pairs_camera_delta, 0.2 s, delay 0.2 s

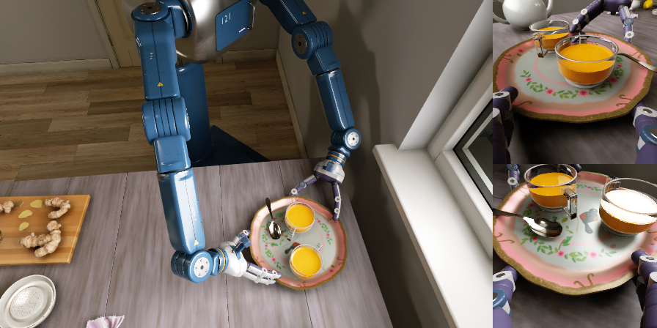R 38 249 886, 68 12 73, 49 67 -56, 126, tips 0 -75 145, 12 74 147, -12 74 147. L 204 127 984, -46 88 -13, -85 -39 36, 126, tips 0 75 146, 12 -74 147, -12 -74 147. Camera 880, 0 -61 -79

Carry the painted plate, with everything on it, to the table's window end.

R: position x=+1 y=+4 z=+10 rotation rx=-0.4 ry=+0.0 rz=-0.8 grip=-9 thumb thumb_x=+0 thumb_y=+2 thumb_z=+1 index index_x=+0 index_y=+0 index_z=+0 middle middle_x=+0 middle_y=-7 middle_z=+2 | L: position x=-4 y=+4 z=+6 rotation rx=-0.6 ry=+0.8 rz=+0.4 grip=-9 thumb thumb_x=+0 thumb_y=-1 thumb_z=+0 middle middle_x=+0 middle_y=+8 middle_z=+3
